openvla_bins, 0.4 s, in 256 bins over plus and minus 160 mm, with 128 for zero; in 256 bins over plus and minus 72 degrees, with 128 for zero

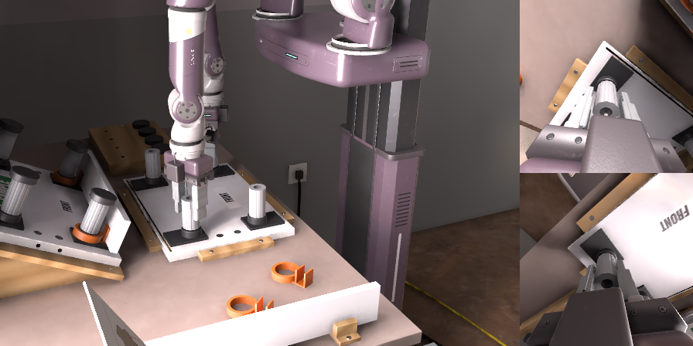R -123 -59 1598, 0 92 40, -4 40 -92, 35. L -142 75 1299, 0 92 39, -76 -26 59, 44. Base. Camera 671, 1 -92 -40

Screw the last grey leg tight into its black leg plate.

128 128 128 128 206 162 0 128 128 128 129 50 96 119 128 128 128
